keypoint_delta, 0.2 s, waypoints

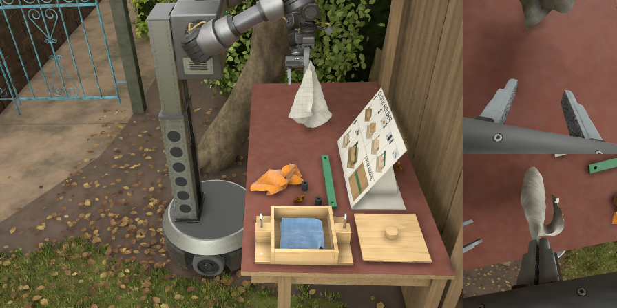R 260 816 1726, 0 100 1, -7 1 -100, 2. L 257 1037 1955, -4 78 -63, -100 0 7, 60. Base. Camera 1968, -3 59 80, 100 5 0

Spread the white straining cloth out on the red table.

R500500500500501496501501505 L500501501499500499499500500 B500500500
